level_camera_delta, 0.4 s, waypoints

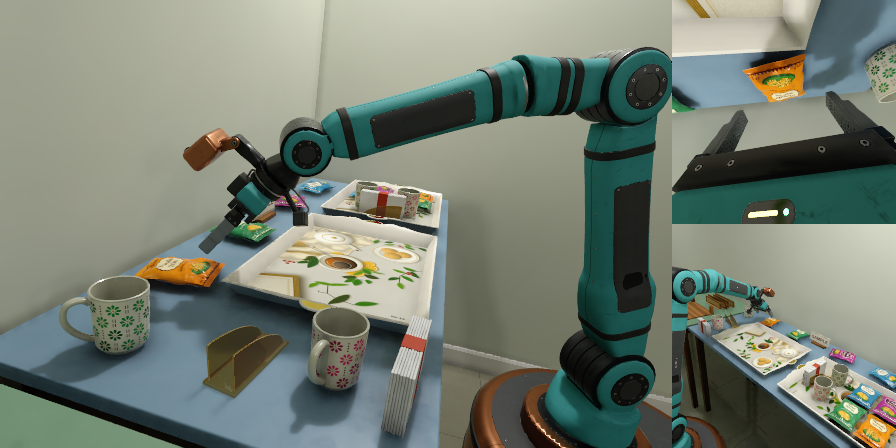R -184 262 686, -64 77 2, -3 0 -100, 110. Camera 366, 3 31 95, 99 -11 0

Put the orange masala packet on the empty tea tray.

R460545505500500501500
